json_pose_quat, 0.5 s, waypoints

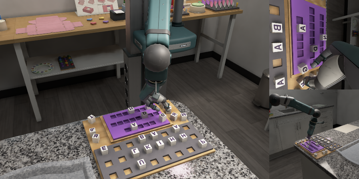R 569 -197 74, 10 58 -81, -75 -50 -45, 15, tips 15 26 124, 15 68 125, 7 44 74. Base. Camera 1143 -484 561, -80 26 -54, 31 95 0
{"arm": {"position": [0.569, -0.197, 0.074], "rotation": [0.298, -0.861, 0.404, 0.082], "gripper": 0.015, "thumb": [0.015, 0.026, 0.124], "index": [0.015, 0.068, 0.125], "middle": [0.007, 0.044, 0.074]}, "base": [0.000, 0.000, 0.000]}

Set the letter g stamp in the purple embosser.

{"arm": {"position": [0.571, -0.198, 0.079], "rotation": [0.341, -0.932, 0.110, 0.046], "middle": [0.006, 0.044, 0.075]}}
